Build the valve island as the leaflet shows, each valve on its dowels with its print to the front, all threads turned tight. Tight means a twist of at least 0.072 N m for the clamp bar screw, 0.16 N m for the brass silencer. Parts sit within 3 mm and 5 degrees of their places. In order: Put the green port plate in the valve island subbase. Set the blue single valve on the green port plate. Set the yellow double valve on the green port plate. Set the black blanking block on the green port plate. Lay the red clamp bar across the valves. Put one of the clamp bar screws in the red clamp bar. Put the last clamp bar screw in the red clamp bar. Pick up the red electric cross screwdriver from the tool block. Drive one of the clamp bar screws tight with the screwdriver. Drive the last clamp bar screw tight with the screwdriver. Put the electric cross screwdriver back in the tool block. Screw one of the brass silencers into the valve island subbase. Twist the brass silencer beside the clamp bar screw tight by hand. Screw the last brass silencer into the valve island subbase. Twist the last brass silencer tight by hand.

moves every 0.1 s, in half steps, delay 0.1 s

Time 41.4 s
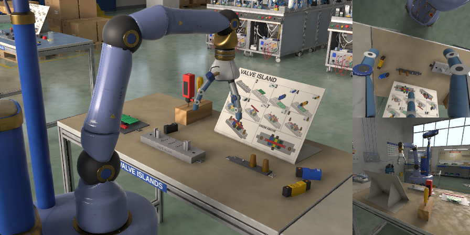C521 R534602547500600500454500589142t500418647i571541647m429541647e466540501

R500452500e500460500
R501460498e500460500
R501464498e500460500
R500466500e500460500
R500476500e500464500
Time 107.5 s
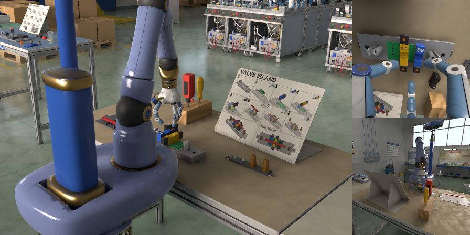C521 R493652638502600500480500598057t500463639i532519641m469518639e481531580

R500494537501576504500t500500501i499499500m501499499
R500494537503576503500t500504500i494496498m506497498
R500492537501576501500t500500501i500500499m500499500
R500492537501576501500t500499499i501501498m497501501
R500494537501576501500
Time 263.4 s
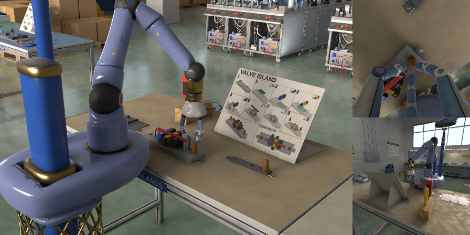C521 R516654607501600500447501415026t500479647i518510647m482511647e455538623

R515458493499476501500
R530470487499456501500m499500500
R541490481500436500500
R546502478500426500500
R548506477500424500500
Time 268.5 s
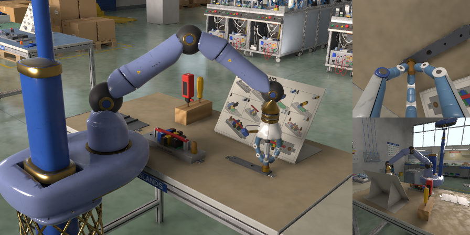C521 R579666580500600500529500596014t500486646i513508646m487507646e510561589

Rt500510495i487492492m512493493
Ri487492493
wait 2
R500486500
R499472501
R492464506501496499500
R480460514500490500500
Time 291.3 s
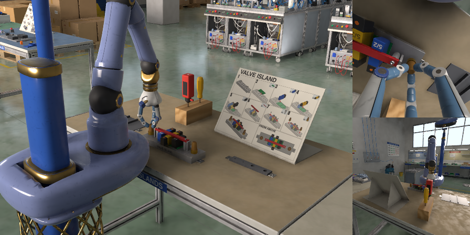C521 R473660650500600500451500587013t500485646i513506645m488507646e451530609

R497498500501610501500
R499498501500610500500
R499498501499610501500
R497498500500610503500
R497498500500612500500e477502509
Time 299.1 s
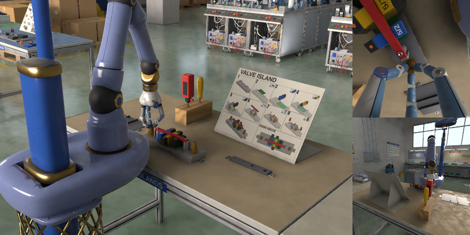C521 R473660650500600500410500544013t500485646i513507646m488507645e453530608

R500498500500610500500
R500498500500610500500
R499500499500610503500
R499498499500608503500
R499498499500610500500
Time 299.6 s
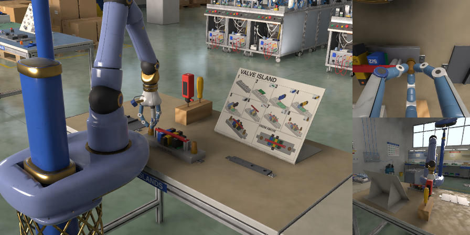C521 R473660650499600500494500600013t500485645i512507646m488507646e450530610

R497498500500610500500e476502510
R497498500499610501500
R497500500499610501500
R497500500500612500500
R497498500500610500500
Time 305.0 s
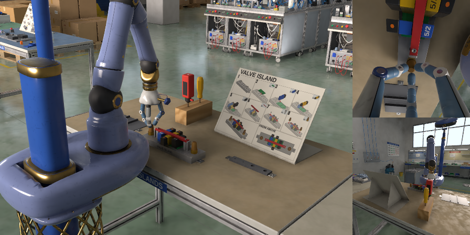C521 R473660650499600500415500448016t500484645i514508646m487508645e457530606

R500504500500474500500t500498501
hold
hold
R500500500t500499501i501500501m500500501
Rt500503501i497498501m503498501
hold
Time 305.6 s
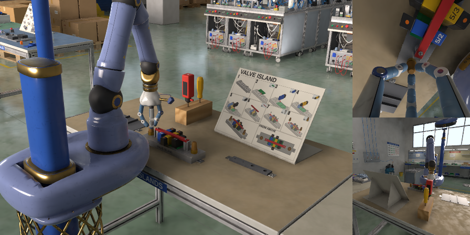C521 R473660650499600500421500439019t500483647i515509647m486509647e458530606

Rt500505500i496497500m505497500
Rt500502499i497498498m503498498
Rt500508496i490494494m510494494
Rt500513493i483490489m517490489
Rt500515491i481489487m519488487
Rt500515492i481489488
hold
R500498500500502500500t500514493m518489488
R500498500500532500500
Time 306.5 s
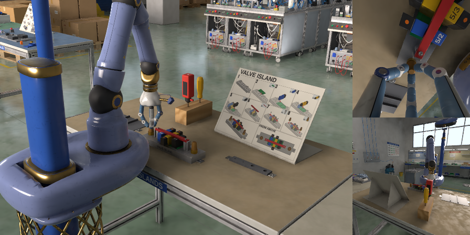C521 R473661650499600500421500439012t500486646i513508646m488507646e458530606

R500500500500574500500e483498509
R500500500500598500500
R500498500500606500500
R500498500500606500500
R499500499500606500500
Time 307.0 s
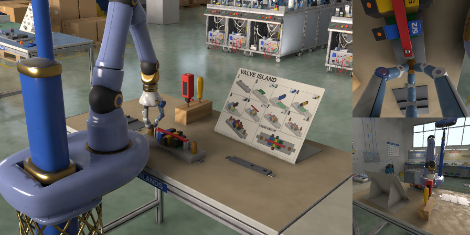C521 R473661650500600500400500502012t500486646i513507646m489507646e455530608

R499498499500604500500
R499498499499604501500
R499500499500604503500
R497498500501606501500
R497498500500606500500e477502509
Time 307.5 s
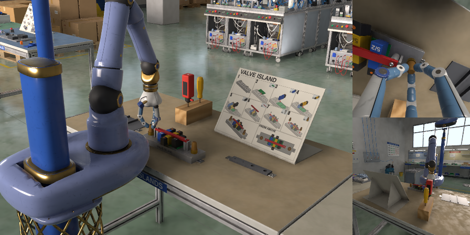C521 R473661650499600500448500585012t500485646i513507646m488507646e451530609

R497500500499604501500
R497498500499604501500
R497498500500604500500i483490489
R497500500500604500500
R497500500501604501500
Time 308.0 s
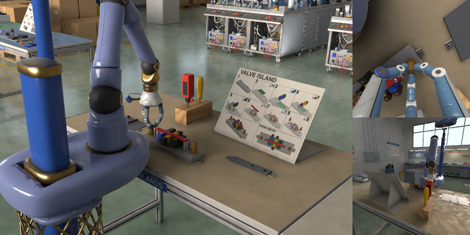C521 R473661650500600500554500584012t500486646i512507646m488507646e445531612

R496498501501604501500e475504512
R496498501499604501500
R497500503499592501500
R499500501500574500500
R499498501500564500500
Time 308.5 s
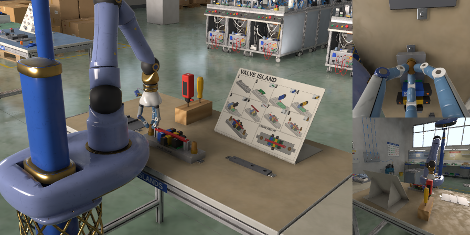C521 R473661650499600500600501507012t500486646i512508646m488508646e440532615

R497498503500562500500
R497500503500562500500
R497500503500562500500
R499498501500562500500
R499500501500562500500i480491489m516485489
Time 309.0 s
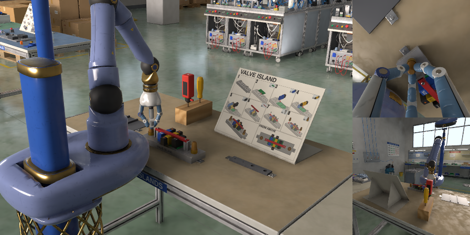C521 R473661650500600500586500449013t500487646i514506646m490510646e435533617

R499500501500562500500
R499500501500562500500i479495489m514482489
R499500501500562500500i478495488m513480488e476510513
R497500500499562501500i478497489m512479488
R497500500499562501500i477499489m511477489
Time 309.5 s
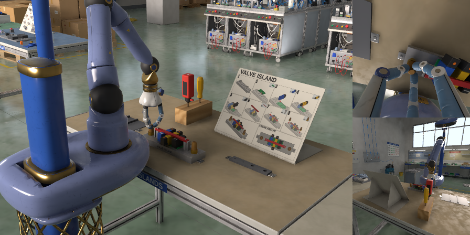C521 R473661650500600500542500409013t500487646i515503646m492513646e430535620

R499500499500562500500i476501489m510476489
R497500500500550500500
R497500500500532500500t501513493i476505489m508474488
R500500500500488500500
Rt501513493i476507490m508473488
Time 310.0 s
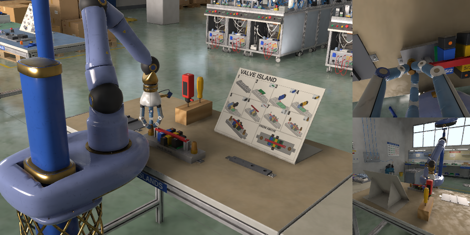C521 R473661650500600500503500400012t500487646i514500645m493514646e427537622

hold
R496500499
hold
R496500499500502500500t501518489i472502485m515468480
R494500500500506500500t501521487i469500482m518466477
R494500500500512500500t501521487i469501482m518466476
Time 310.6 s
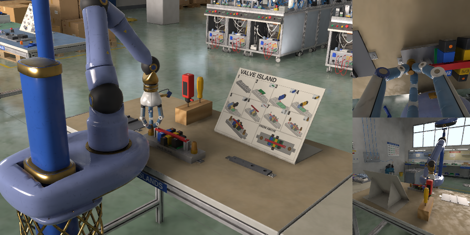C521 R474661650500600501509501400011t500487646i512503645m492513646e427536622

R494500500499518501500t501521487m517465477
R494500500499524501500t501521487i469502482
R494500500500526500500t502521487i469503482
R494500500501522501500t502521487
Rt502521487i468504482
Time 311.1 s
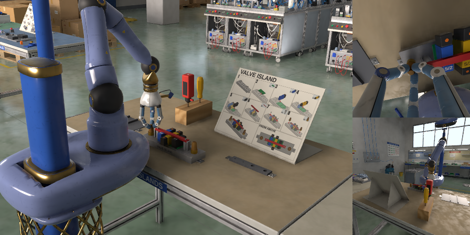C521 R474661650501600501490501401011t500487645i512503645m492513646e426537623

Rt502521487
Rt502521487
Rt502521487
R499500501500500500500t502521487
Rt502521487
R497500500t502521487
Rt502521487
R500500500t502521487
Rt502521487
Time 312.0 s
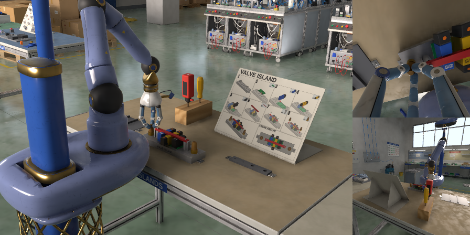C521 R474661650500600501487501401011t500487645i511503645m492513646e426537623

Rt502521487
Rt502521487
R500500500t502521487
Rt502522487i472499483
Rt502522487i488478487m518470480
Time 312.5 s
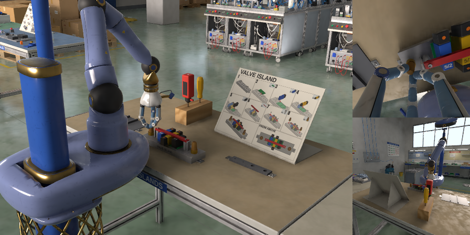C521 R474660651500600501487501401011t500489645i488511634m488492642e426537623

Ri500482496m527499485
Ri503487499m525502487
hold
Ri499490496
Ri497494495m522499486
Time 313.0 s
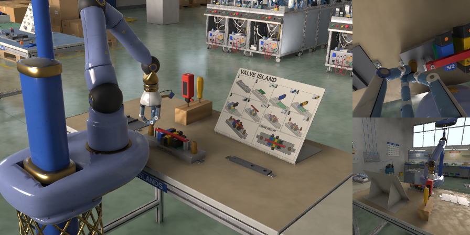C521 R474661651500600501486501401008t500491644i489503634m490489640e426538623

R497500492499484501500t500513492i500496498m518501489
R494500492497460500500t500502498i512503506m506508498
R493500493499450499500t500492501i523510511m492515504
R494500494500450500500t500490502i526511512m487517506
R500498494499464501500t500489503i527512513
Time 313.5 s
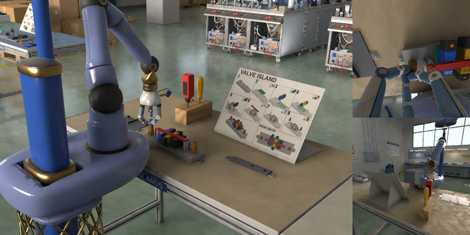C521 R473660651500600501518501402008t500485645i497504636m484500643e428535620

R504496496t500494502i529511513m496511503
R504488499t500498501i530511513
R503482500t500501500i529510511m503504500
R501486499i513503505
Ri494497498m502500500
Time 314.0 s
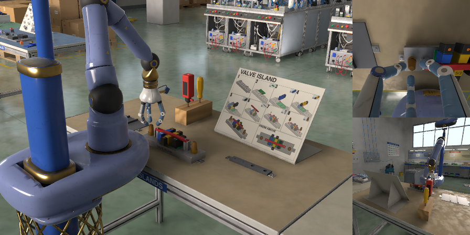C521 R473656650500600500524500403034t500480647i530515650m481511646e429534617

Rt500501500i488495497
hold
Rt500498500i497499498m499501500
R500488500t500492500i505503499m494504500
R500470500t500487500i510506500m490506501
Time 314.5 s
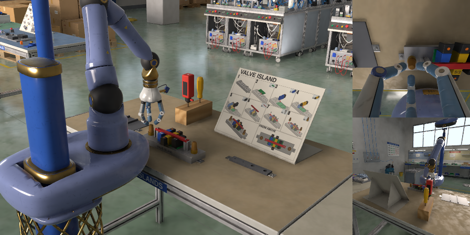C521 R473655650500600500524500403029t500478647i519511647m481511646e429533616

R499446499
R499422499m494503500
R500408500e505472421
R500404500e509478422
R500406500e494488441
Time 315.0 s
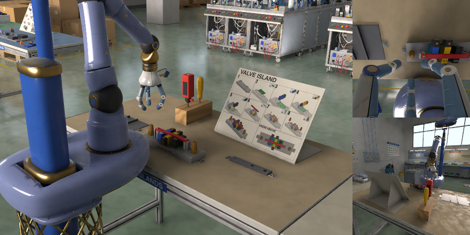C521 R473634650500600501524501403049t500467647i528516647m472516646e430526597

R500410497e466500469
R499426499e462504488
R499448499
R501472499
R500490500
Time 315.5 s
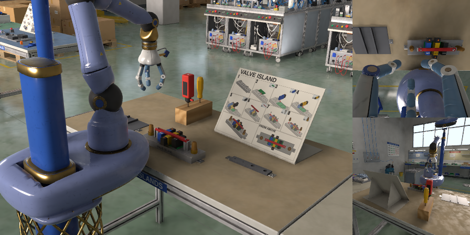C521 R473616650500600501524501403050t500467647i528516647m471516646e422527592

R500498500499500501500
hold
hold
hold
hold
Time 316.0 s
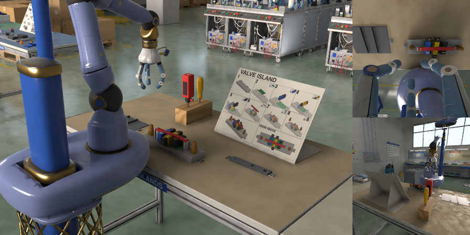C521 R473616650500600500524500403050t500467647i528516647m471516646e422527592

hold
hold
hold
hold
hold
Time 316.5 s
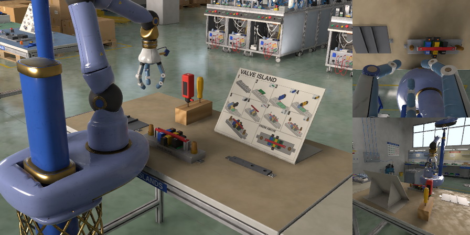C521 R473616650500600500524500403050t500467647i528516647m471516646e422527592

done
